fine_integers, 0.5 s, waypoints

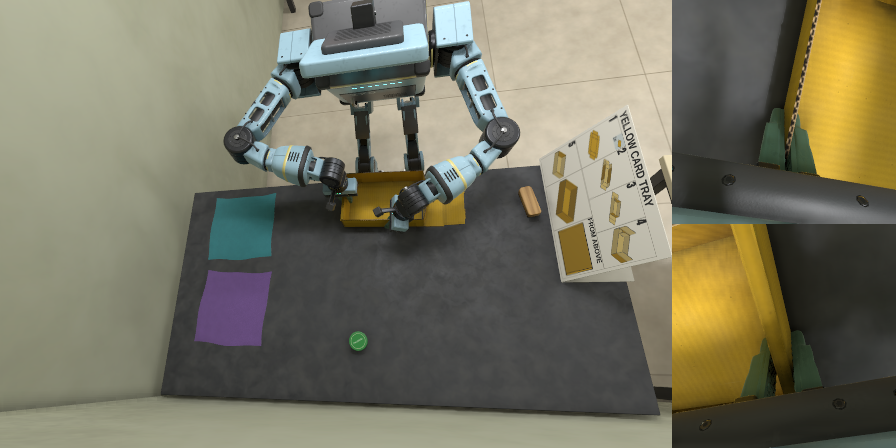R 456 -131 823, 0 3 -100, -5 -100 -3, 16. L 559 14 822, -1 -42 -91, -100 5 -1, 2. Base. Camera 1021 102 2036, -36 -20 -91, -2 98 -21
45609,-13101,82257,-31089,719,45,1550,55927,1416,82169,19289,-20284,4334,227,0,0,0

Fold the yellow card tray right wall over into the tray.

45705,-13403,82069,-31277,741,42,675,55924,1438,81192,19355,-20190,4292,0,-13,-6,0
